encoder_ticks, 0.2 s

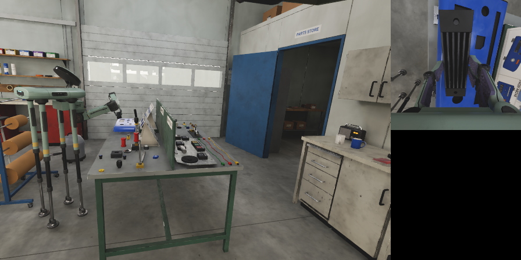R joints 55 110 -70 112 -80 90 4, 715 50 173, 33 3 -94, 80 -55 26, 53. Torso joints 594. Base. Camera -799 -2173 629, 80 56 -23, 58 -81 6
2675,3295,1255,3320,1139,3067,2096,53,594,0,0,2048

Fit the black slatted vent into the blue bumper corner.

2676,3295,1256,3320,1139,3066,2095,45,594,6,8,2052
